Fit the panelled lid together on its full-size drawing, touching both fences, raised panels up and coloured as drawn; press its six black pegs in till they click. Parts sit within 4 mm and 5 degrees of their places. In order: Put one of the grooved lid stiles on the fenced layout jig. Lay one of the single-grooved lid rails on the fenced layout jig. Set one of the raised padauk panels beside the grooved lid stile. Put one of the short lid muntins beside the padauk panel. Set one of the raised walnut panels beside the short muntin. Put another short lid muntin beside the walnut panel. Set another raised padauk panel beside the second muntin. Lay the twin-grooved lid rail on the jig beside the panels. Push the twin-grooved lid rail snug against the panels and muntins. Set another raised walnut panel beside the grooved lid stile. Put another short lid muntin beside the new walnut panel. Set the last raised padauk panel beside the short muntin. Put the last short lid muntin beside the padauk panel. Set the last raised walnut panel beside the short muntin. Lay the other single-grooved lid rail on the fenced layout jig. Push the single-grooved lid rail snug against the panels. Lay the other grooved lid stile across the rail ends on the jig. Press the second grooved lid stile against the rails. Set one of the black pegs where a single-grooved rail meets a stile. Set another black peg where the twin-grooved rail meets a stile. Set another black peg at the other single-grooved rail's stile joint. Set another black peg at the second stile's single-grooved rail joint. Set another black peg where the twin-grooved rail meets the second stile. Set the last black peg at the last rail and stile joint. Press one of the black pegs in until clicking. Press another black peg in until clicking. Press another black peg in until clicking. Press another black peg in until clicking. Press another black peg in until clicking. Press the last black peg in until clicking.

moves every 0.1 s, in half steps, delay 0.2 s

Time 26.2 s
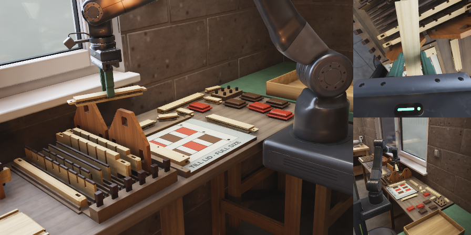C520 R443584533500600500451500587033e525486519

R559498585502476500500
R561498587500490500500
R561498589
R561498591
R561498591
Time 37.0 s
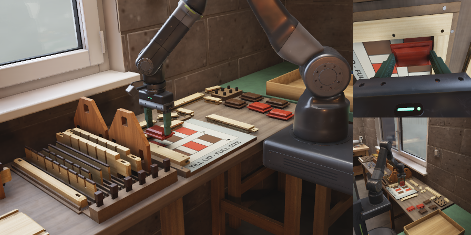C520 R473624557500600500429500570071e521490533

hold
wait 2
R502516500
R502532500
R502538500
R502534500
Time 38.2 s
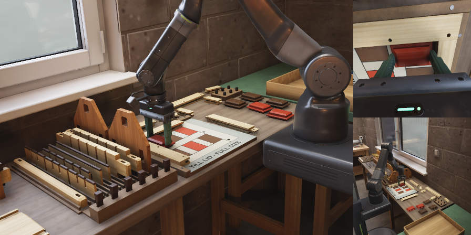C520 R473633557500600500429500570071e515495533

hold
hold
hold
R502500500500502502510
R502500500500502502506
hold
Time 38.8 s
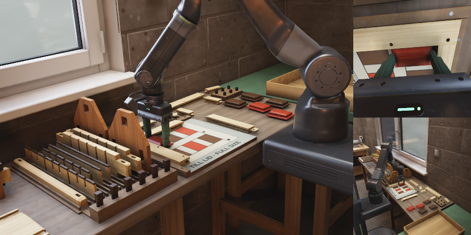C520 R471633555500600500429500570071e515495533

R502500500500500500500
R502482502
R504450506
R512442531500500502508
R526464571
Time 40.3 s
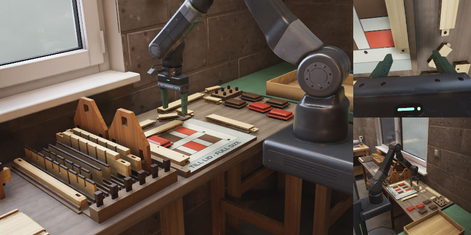C520 R487624606499600500429500571085e526493560

R531498597
R526498583
R517498555
R509500524
hold
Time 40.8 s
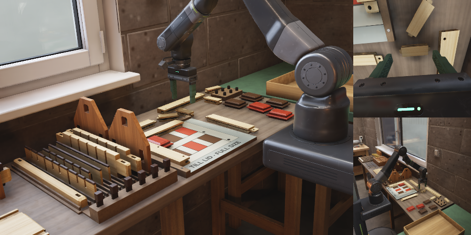C520 R495624631499600500429500571085e530499575

hold
hold
R500498498
hold
R498498496
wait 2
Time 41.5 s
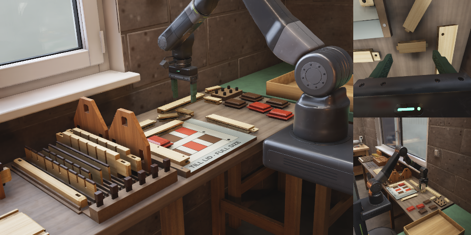C520 R495624633500600500429500571085e531500577

hold
R500522498
R500546498
R500556498
R500548498
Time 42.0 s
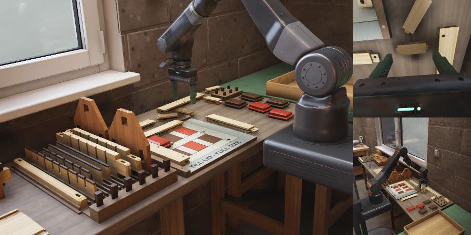C520 R495627632500600500429500571085e530501577

R502528498
R502508498
hold
R500498500500500500476
hold
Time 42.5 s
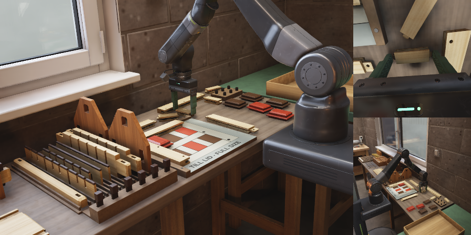C520 R495635632500600500429500571085e526507580

hold
R502498498
hold
hold
hold
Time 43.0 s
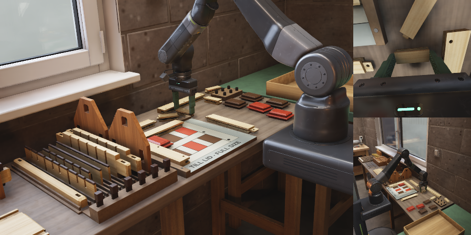C520 R495635632500600500429500571071e526507580

hold
R502468498
R500440494
R494436466
R489454437
R484474415
R481492405
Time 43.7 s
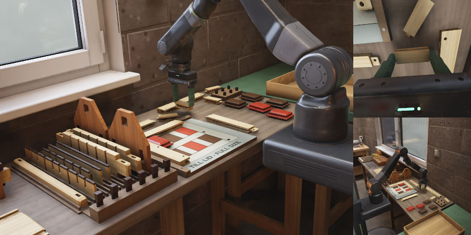C520 R494626630499600500429499571071e529500576

R479500401
R481500401
R481500401
R481500401
R481502401
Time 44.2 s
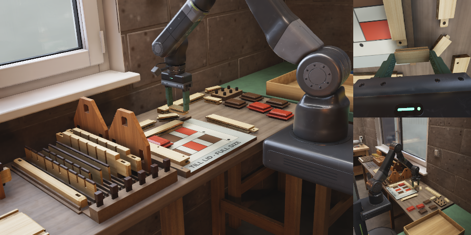C520 R489623605500600501429499571071e528493560

R481502401
R481500401
R483500403
R486500417
R489500437
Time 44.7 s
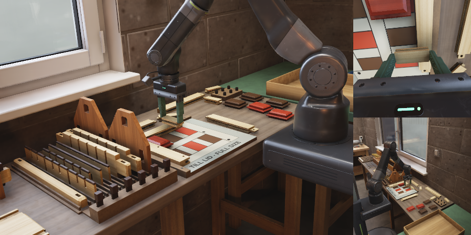C520 R483624578500600501429499571071e525489545

R494498464
R499498488
hold
hold
hold
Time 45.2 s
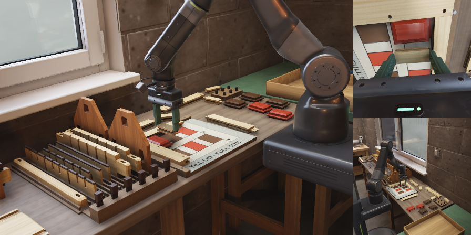C520 R480624564500600500429499571071e524488537

hold
hold
R504500502
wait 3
R504514500
R502530500
R502538500
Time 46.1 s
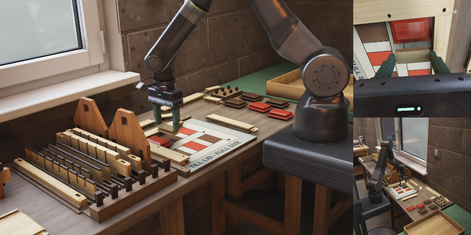C520 R480624564500600500429500571071e523488537

R500536498
R498520494
R496506492
R493500490
R491500490
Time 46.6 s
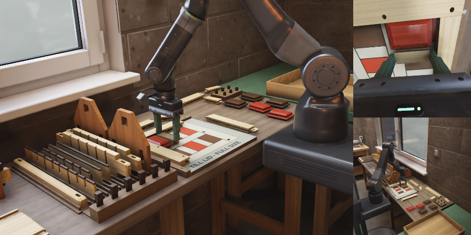C520 R479633564500600500429500571071e518493538

R496500492
hold
R502500500500500500500
hold
R502500500500500500510
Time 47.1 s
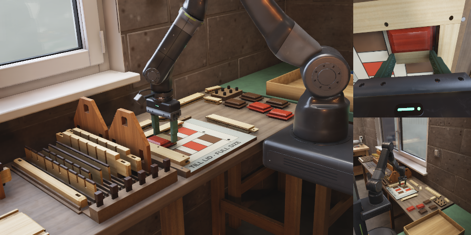C520 R478633562500600500429500571071e517494537

R502500500500500500506
hold
hold
R502492502
R504466504
R511442511500500500508
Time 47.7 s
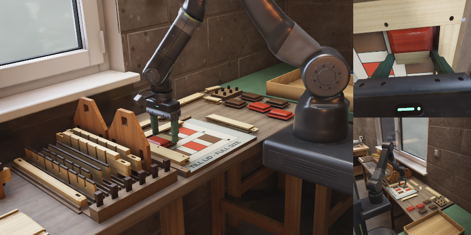C520 R478633562500600500429500571077e517494537

R532452538
R554478567
R564494583
R567498587
R567498585
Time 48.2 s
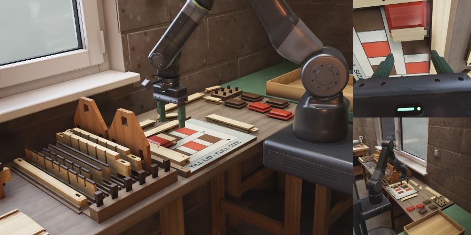C520 R486624572500600500429500571085e525488541

R567498585
R567498585
R565498585
R564498583
R566500583
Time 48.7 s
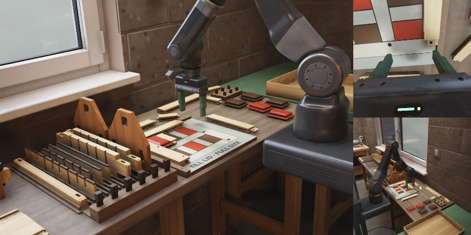C520 R503624595500600500429500571085e533487555

R566500583
R565498585
R565498585
R564498583
R564500583
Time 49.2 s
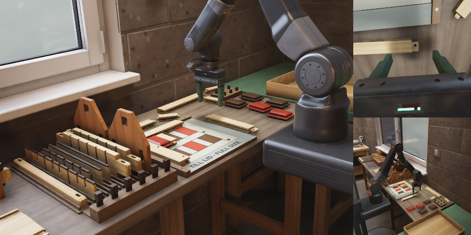C520 R521624618500600500429500571085e542488570

R564500583
R564498583
R562498581
R554500571
R543498556
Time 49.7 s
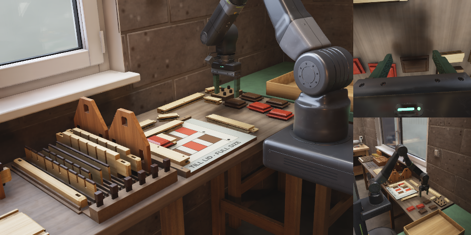C520 R538624641500600500429500571085e551492583

R524498529
R508498508
R500498498
hold
hold
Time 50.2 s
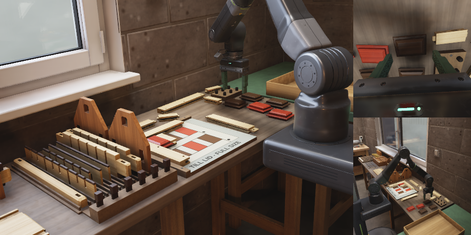C520 R546624652500600500429500571085e556496590

hold
R498498496
hold
R498498496
hold
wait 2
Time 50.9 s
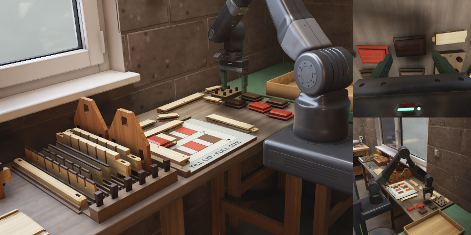C520 R545624651500600500429500571085e556496590

R504524494
R506548492500500502500
R506556494
R504546496
R502528496
R500508498
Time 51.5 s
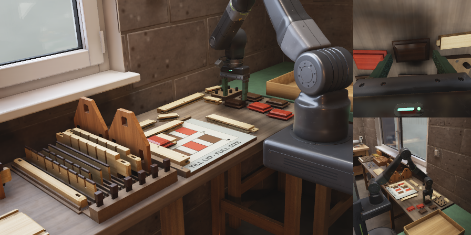C520 R546632650499600500429500571085e555500594

hold
R500496498500500500476
R500498498
hold
hold
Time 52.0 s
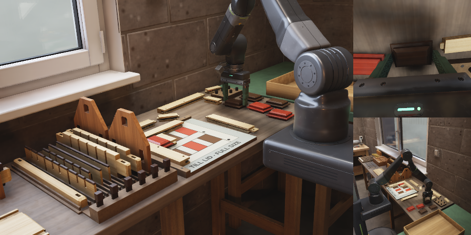C520 R546636650499600500429500571085e554502596

hold
hold
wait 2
R500464496
R496434492
R476436467
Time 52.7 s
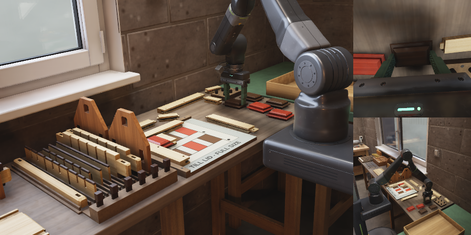C520 R546636650499600500429500571071e554502596

R455458438
R442478421
R437492413
R437498411
R437500411500500500500
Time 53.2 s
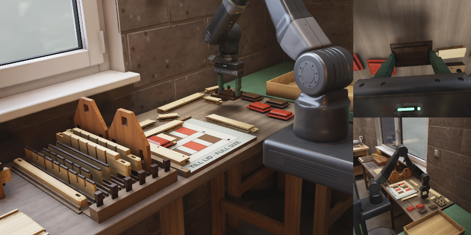C520 R538623639500600500429499571071e552492583

R437500411
R437500413
R437500413
R437500413
R437500413
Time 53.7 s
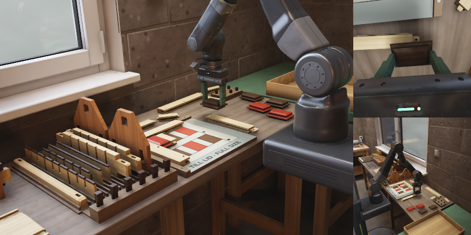C520 R520623616500600501429500571071e543488569

R437500413
R437500413
R437498413
R437498413
R439500415
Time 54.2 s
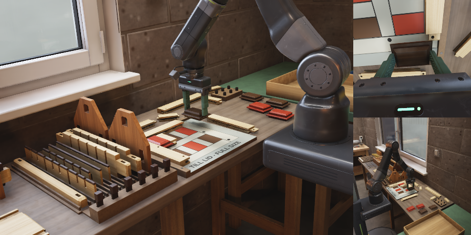C520 R503624592500600501429500571071e533486555

R448500427
R459500442
R476498467
R493498488
hold
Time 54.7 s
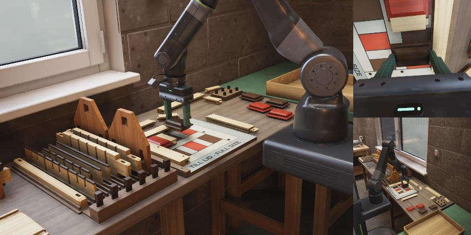C520 R487624572500600501429500571071e527487542

hold
hold
hold
R504498502
R504498504
hold
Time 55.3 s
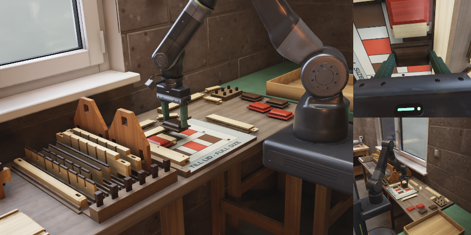C520 R486624570500600500429500571071e526487541

hold
hold
R502516498
R502532498
R502540500
R502534500
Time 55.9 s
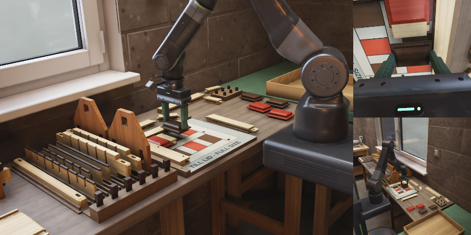C520 R487627571500600500429500571071e525488542

R498520494
R493504490
R493500488
R493500490
hold
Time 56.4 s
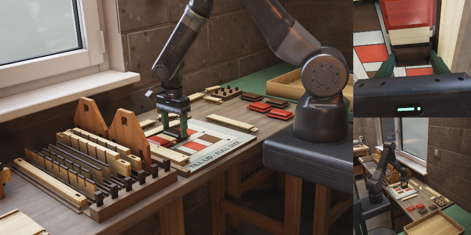C520 R485633569500600500429500571071e520492542

R500500498
hold
hold
R502500500500500500510
R502500500500500500506
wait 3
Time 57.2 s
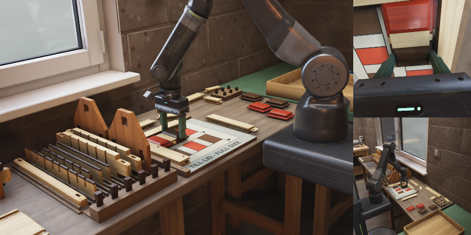C520 R484633568500600500429500571071e519493542

hold
R502480502
R502448506
R501442520500492500508
R498466538500480500500
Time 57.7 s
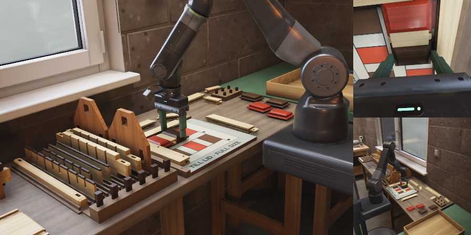C520 R484630569500600500429500571077e520492541

R495490556500470500500
R494498568500464500500
R494498574500462500500
R494498576500462500500
R494498574500462502500
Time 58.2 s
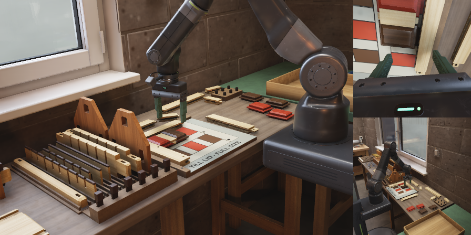C520 R483624582500600500414500552085e525489547

R494498574502462502500
R496500574502462500500
R494500574500462500500
R494500574500462500500
R494498574502462500500
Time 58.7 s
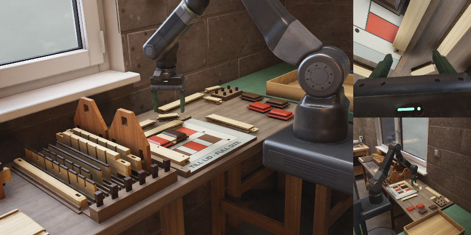C520 R481624603500600500402500518085e524495558

R494498568502466502500
R495498558500470502500
R498498538500480500500
R501498518
R500498502502498500500
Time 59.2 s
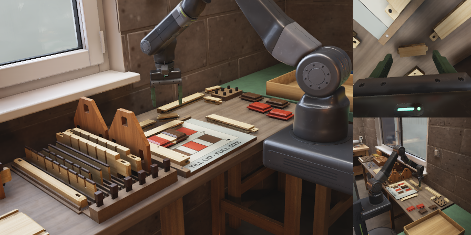C520 R479624621500600500401500487085e523501569

hold
hold
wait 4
R502522498
R502546498
R500556498498500500500
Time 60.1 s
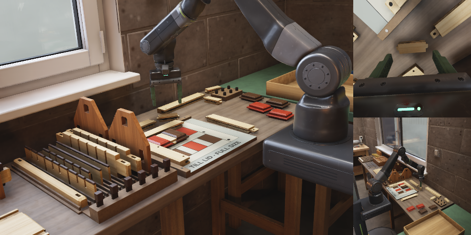C520 R479624622500600501401500485085e523502570

R502550498
R502528500
R502508500
hold
R502498498500500500476
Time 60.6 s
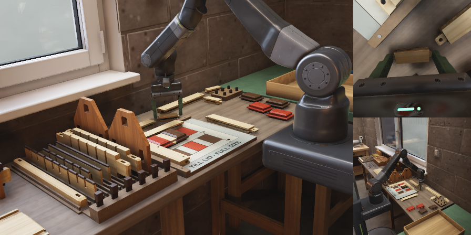C520 R479636622500600499401500485085e518509573

hold
hold
hold
hold
hold
hold
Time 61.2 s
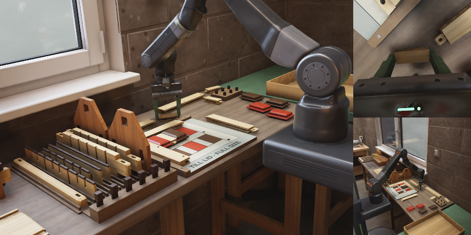C520 R479636622500600500401500485071e518509573

hold
R502468500
R504438496500502500500
R509436476500514500500
R516454453500528500500
R522476429500542500500
R529494408500554500500
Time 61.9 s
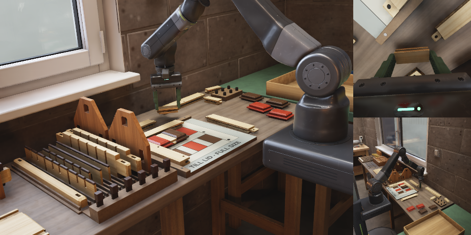C520 R480626620500600500401500489071e522502569

R531502400500558500500
R533500400500558500500
R533500400500560500500
R531502402498558500500
R528502414498550500500
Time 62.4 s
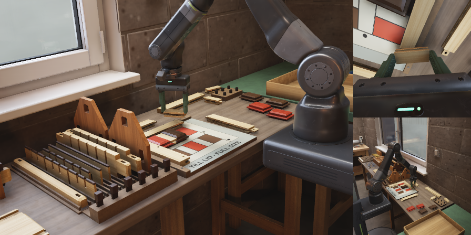C520 R487624596499600500407499536071e527492556

R523500433498540500500
R514500463500524500500
R505498488
hold
hold
